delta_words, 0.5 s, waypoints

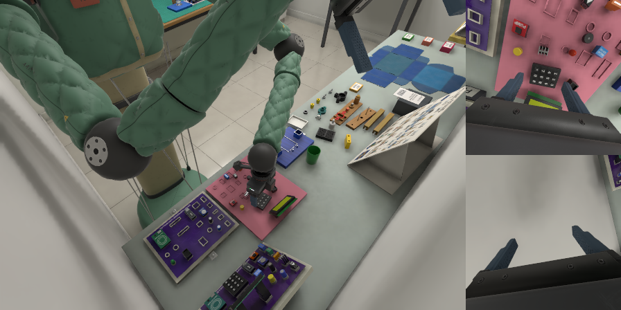R 191 157 306, 28 57 -77, -33 81 48, 110. L 52 804 493, 0 100 0, 59 0 81, 77. Camera 1649, -5 76 65, 100 6 0

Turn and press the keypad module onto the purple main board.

R right 0 L right 4 down 9 away 3 tipaway 0
